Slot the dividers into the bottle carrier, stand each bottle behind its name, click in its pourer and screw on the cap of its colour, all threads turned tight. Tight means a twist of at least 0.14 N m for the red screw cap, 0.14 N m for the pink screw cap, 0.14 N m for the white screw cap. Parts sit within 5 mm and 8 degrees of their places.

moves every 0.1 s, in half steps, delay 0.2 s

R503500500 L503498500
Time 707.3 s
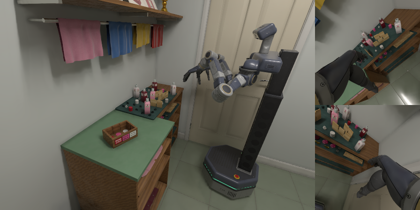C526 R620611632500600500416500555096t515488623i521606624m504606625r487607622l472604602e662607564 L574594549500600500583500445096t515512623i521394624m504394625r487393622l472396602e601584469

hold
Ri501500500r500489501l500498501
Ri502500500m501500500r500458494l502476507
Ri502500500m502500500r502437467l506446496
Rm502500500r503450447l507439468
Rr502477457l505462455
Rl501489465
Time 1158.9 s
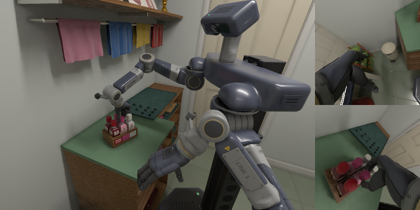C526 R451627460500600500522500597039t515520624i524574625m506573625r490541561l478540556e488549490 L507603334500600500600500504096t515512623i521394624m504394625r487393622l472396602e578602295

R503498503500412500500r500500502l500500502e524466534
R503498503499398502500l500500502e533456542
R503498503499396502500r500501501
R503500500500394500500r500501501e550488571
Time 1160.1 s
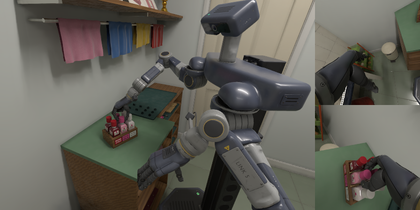C526 R451627460501600500403501476040t515519624i524574625m506575625r490540566l478539559e520549527 L507603334500600500600500504096t515512623i521394624m504394625r487393622l472396602e578602296

R499498502499444502500
R499500502499444502500
R502500501500442500500
R504500501500440500500
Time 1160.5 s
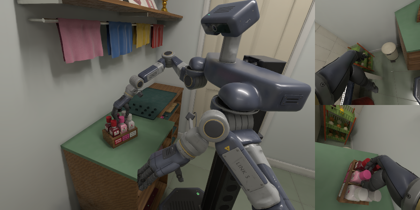C526 R450627460500600500422500438039t515519624i524574625m506574625r490540566l478539559e524552529 L507603334500600500600500504096t515512623i521394624m504394625r487393622l472396602e578602295

R503502500500434500500
R503502497500420500500e465558482
R504502495501406498500
R503500497503398500500m501503500e425526452
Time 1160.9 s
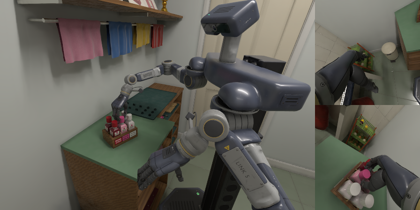C526 R451627461500600499462499408038t515519624i524574625m506572625r490540566l478539559e521567529 L507602335500600500600500504096t515512623i521394624m504394625r487393622l472396602e578602295

R503500497502394501500m500502500
R503500500500394500500m500501500e414502431
R502500501501394498500m500499500
R502496501503392500500m500499500e424484416
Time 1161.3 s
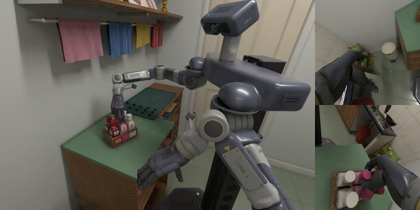C526 R451627460500600499538499407040t515519624i524574625m506575625r490540566l478539559e505571517 L507603334500600500600500504096t515512623i521394624m504394625r487393622l472396602e578602295

R503498500502392501500
R503500500502394501500e444476419
R502500501503400500500
R500496503504438501500
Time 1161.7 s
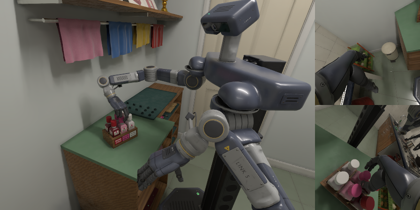C526 R451627460500600499596499472039t515519624i524574625m507574625r490540566l478539559e491567500 L507603334500600500600500504096t515512623i521394624m504394625r487393622l472396602e578602296

R502498501503478500500
hold
hold
hold
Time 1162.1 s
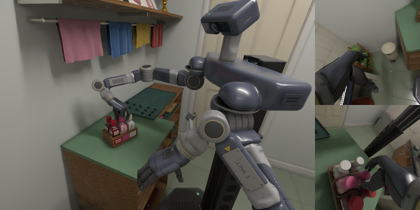C526 R451627460501600500600499491039t515519624i524574625m507574625r490540566l478539559e488566494 L507603334500600500600500504096t515512623i521394624m504394625r487393622l472396602e578602296

hold
Rt500505500i500496500m500495500
hold
Rt500505500i500496500m500495500
Rt500504500i500496500m500495500
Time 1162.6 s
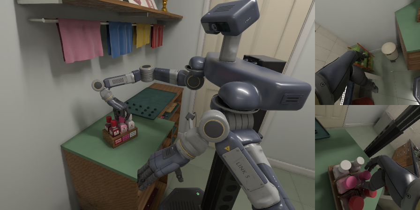C526 R451627460501600500600499490032t515523624i524571625m506570625r490540566l478539559e488566494 L507603334500600500600500504096t515512623i521394624m504394625r487393622l472396602e578602296

Rt500499500i500496500m500495500
Ri500496500m500495500
Ri500496500m500501500
Ri500496500m500501500
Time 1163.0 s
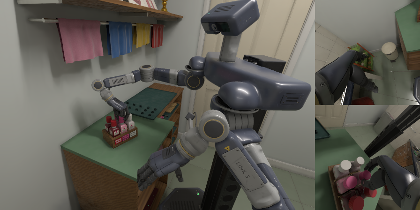C526 R451627460501600500600499490028t515522625i524565625m507566626r490540566l478539559e488566494 L507603334500600500600500504096t515512623i521394624m504394625r487393622l472396602e578602296

Rt500502500i500501500m500499500
Rt501511498i499496499m500493498r500500499l501500499
Rt501516496i499494498m499491497r500500497l501500497
Rt501517496i499492498m499491497
R502500501499524502500t501517495i499491497m499490496r500500497
R502500501500566503500t501518495i499490497m500489496r500500497l500500498e521512540
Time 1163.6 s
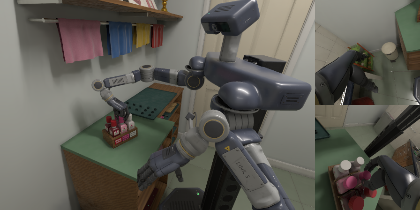C526 R451627460501600500600499490024t515525624i524565625m506565625r490540564l479539557e488566494 L507603334500600500600500504096t515512623i521394624m504394625r487393622l472396602e578602296

R503500503502596501500t502519495l500500498
R503500503500606500500t503520494r500500497l501501498e554518577
R502500504497608500500t503523493i498489497m499487495r500500497l501501498
R502500504499608502500t504525492i498488496m499486494l500501498e576512582
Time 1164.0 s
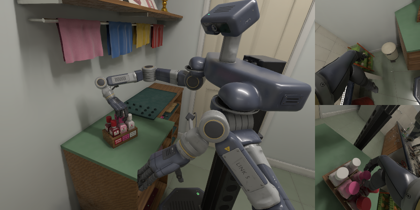C526 R451627460500600501581500442024t514525624i524564625m506565625r491540561l479539555e496569507 L507603334500600500600500504096t515512623i521394624m504394625r487393622l472396602e578602296

R502500504500608500500r499501498l500500498e582504577
R500500503500608500500l500501498e584498568
R500500503500608500500e582486558
R502500501499606502500r500501499l500501499e570458547
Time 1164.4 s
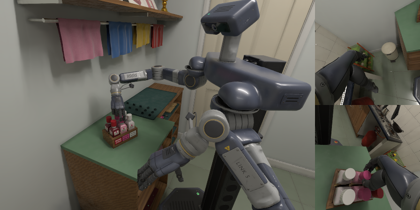C526 R451627460500600500514500401023t514526624i524564625m506565625r490540558l479540552e512570523 L507603334500600500600500504096t515512623i521394624m504394625r487393622l472396602e578602296

R502500501500596503500e549428529
R503500503502580501500
R502500501500568500500m500487495r500501499e505412494
R503500500499548502500
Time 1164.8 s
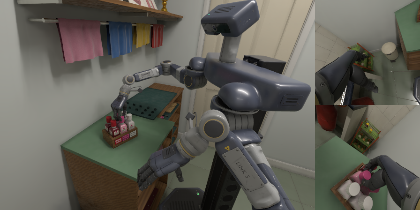C526 R450627460500600501443501418023t515526624i524564625m506564625r490541557l478542551e523557529 L507602334500600500600500504096t515512623i521394624m504394625r487393622l472396602e578602295

R503500500499522502500
hold
hold
hold
